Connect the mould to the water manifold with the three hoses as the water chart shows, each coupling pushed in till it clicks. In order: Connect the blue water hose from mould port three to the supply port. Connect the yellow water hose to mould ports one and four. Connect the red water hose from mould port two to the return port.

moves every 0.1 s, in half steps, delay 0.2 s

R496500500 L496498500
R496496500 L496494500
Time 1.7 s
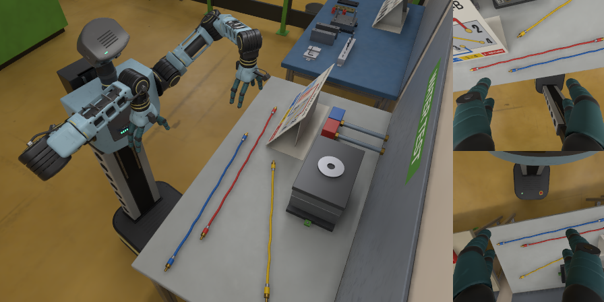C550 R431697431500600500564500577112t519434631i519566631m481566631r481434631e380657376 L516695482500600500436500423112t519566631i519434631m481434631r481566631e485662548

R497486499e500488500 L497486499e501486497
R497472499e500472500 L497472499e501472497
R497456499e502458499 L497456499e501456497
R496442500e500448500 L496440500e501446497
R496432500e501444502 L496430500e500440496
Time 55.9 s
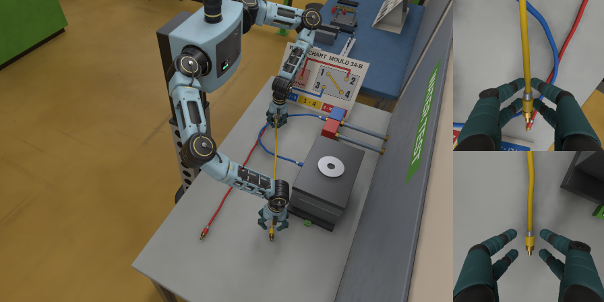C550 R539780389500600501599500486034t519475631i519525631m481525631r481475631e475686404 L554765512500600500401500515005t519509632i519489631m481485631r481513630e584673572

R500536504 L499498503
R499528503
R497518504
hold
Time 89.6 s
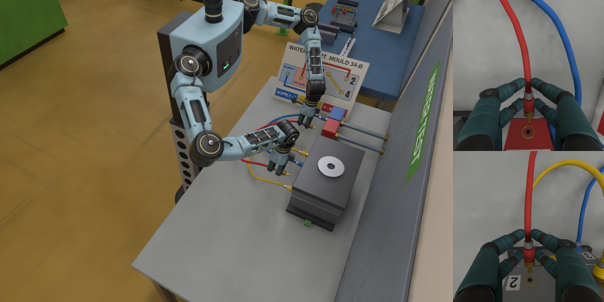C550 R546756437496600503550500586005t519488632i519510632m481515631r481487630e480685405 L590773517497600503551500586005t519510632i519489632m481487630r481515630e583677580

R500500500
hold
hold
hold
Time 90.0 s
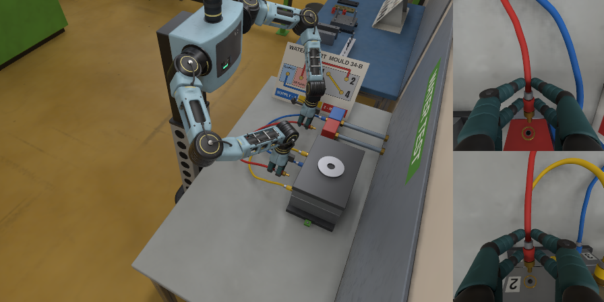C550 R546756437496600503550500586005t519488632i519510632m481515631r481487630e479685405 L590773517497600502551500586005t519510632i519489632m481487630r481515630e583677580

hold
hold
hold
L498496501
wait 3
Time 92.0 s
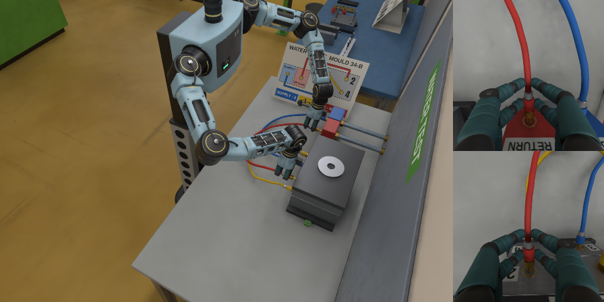C550 R553758433497600502550500586005t519488632i519510632m481515631r481487630e484685407 L597773513496600502551500586005t519510632i519489632m481487630r481515630e583678575

hold
R505498497 L505498497
hold
hold
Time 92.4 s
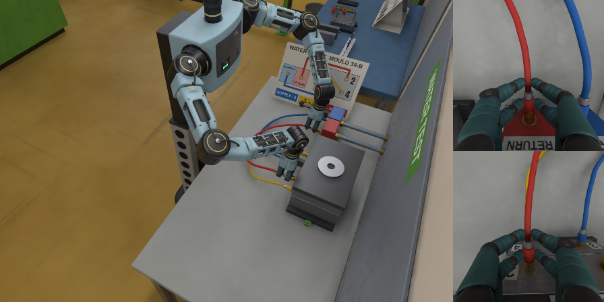C550 R554758432497600502550500586005t519488632i519510632m481515631r481487630e485686407 L598774512496600502551500586005t519510632i519489632m481487630r481515630e583679574

R509498495 L509498495
R514498492 L514498492
R521498488 L521496488
R525498487 L525498487
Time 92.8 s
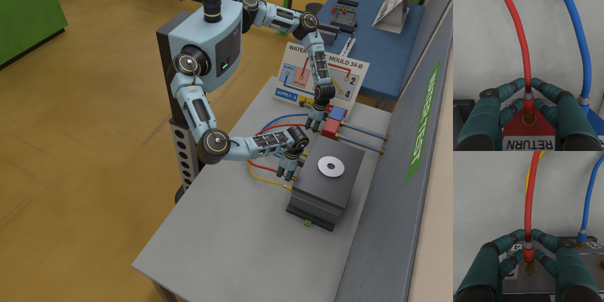C550 R555758432497600502550500586005t519488632i519510632m481515631r481487630e486686408 L599774512495600502551500586005t519510632i519489632m481487630r481515630e583679573

R525498487 L525498487
R528498485 L528498485
hold
R526500486
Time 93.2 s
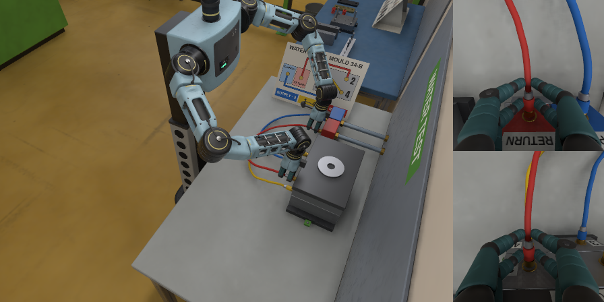C550 R556758431496600502550500586005t519488632i519510632m481515631r481487630e488686408 L600773511495600503551500586005t519510632i519489632m481487630r481515630e583680571

hold
hold
hold
R512500493 L514498492
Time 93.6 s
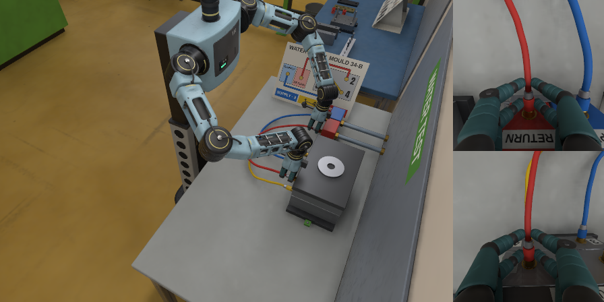C550 R557758431496600502550500586005t519489632i519510632m481515631r481486630e489686409 L601773510495600503551500586005t519510632i519489632m481487630r481515630e583680570

R507500496 L509498495
R502500499 L505498497e505488504
R498500501 L500498500
R496500502 L498498501
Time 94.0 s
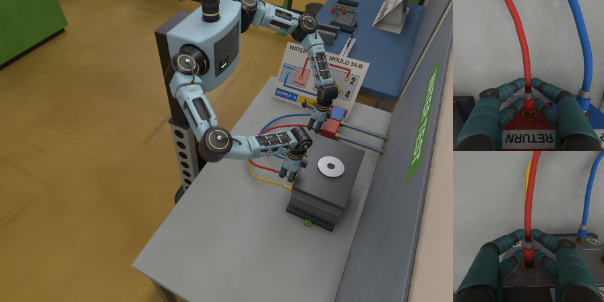C550 R557758431497600502550500586005t519489632i519510632m481515631r481486630e488686408 L601774510495600502551500586005t519510632i519489632m481487630r481515630e583680571

R495500503 L496498502499500498500
hold
hold
hold
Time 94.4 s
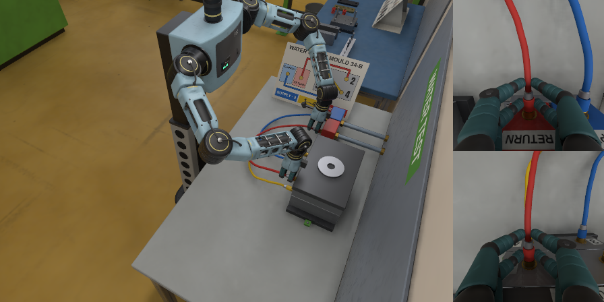C550 R557758431497600502551500586005t519489632i519510632m481515631r481487630e487686408 L601774511496600502551500586005t519510632i519489632m481487630r481515630e583678572

R496500502t500533477i500455461m500457466r500542467 L500496500t500466476i500546461m500543466r500457467
R498500501t500524485i500465474m500466478r500533478 Lt500475484i500536474m500534478r500466478
Rt500504496i500491493m500489494r500510495 Lt500497496i500510493m500510495r500489495
Rt500489499i500512499m500508500r500491500 L500498500t500513499i500489499m500491500r500508500
Rt500486501i500516500m500511501r500488501 Lt500516500i500485500m500488501r500510501
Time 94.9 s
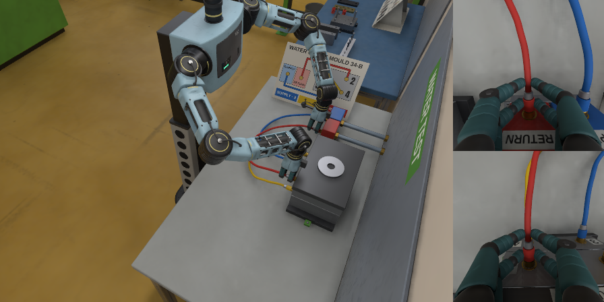C550 R557758431497600502551500586006t519488631i519510631m481515631r481486630e487686408 L601774511496600502551500586005t519510632i519489631m481486630r481515630e583678572

Rt500486501i500517500m500512501r500488501 Lt500516501i500484501m500487501r500511501
Rt500494501i500509501m500507501r500493501 Lt500506501i500492501m500493501r500507501
Rt500499500i500502500m500502500r500498500 L498498501t500501500i500498500m500498500r500502500
Rm500499500 Lt500498500
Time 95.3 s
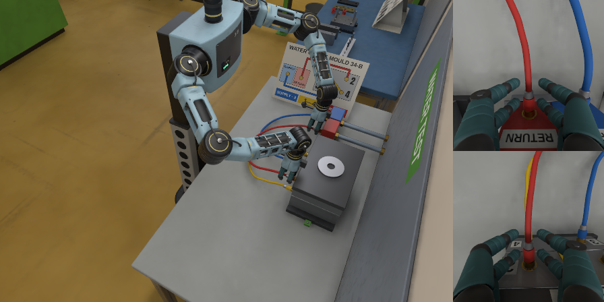C550 R557758431497600502550500586031t519476631i519523631m481524631r481477631e486686408 L601773510496600502551500586032t519525631i519477631m481477631r481523631e583678572

R498492501 L496492502
R496480502 L496480502
R492460502 L494458506
R488438502 L493432513
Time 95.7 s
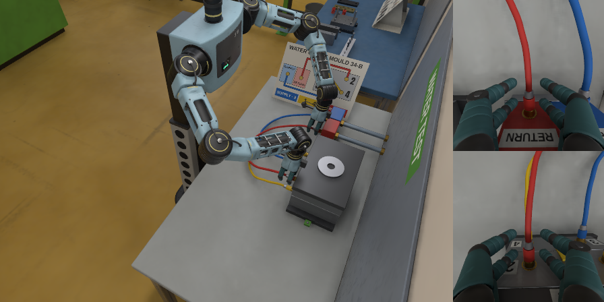C550 R557757431497600502550500586035t519474631i519526631m481525631r481474631e486686408 L601773510496600502551500586034t519525631i519475631m481474631r481526631e583678572

R477428504e485468481 L494410531496498500500
R463434504 L496396555489498501500
R451446502 L498394576486498503500
R444458499 L500398591481498503500
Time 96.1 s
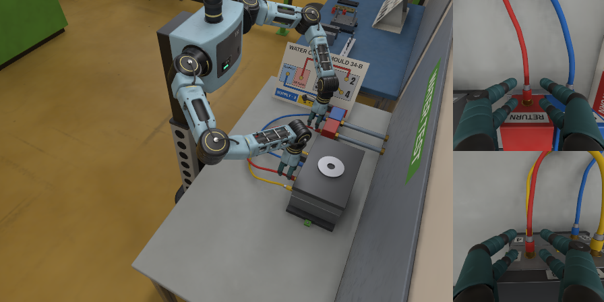C550 R555748431498600502550499586035t519474631i519526631m481525631r481474631e485683406 L600762513497600501551501586034t519525631i519475631m481474631r481526631e584673577

R442466498 L501400598481496503500
R438472495 L503402601481496503500
R438476495 L506404602481496503500
R438476495 L508408605480496504500
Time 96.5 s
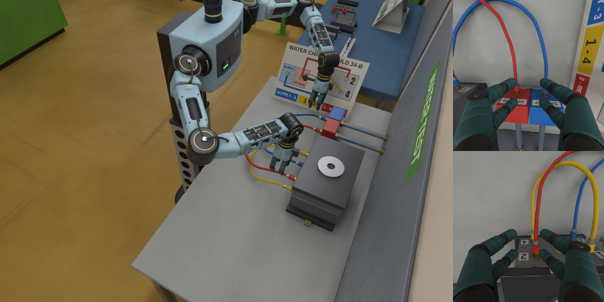C550 R545741431498600502550500586035t519474631i519526631m481525631r481474631e475678401 L601743529496599489549512586034t519525631i519475631m481474631r481526631e577664603

R441476496 L512414610480496504500
R441476496 L519420613480496504500
R442476498 L527430615481498503500
R443478497 L533436619481498503500
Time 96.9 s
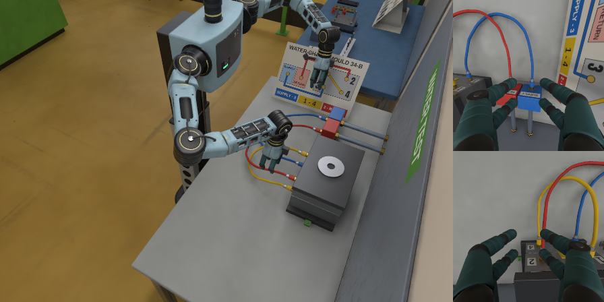C550 R535737430498600502550499586035t519474631i519526631m481525631r481474631e466675399 L603729546495597477547523585034t519525631i519475631m481475631r481526631e563660621

R445478496 L539444620483498502500
R447478495 L544450622483496502500
R448478497 L547458623483496502500
R448480497 L550460625483496502500e475504513
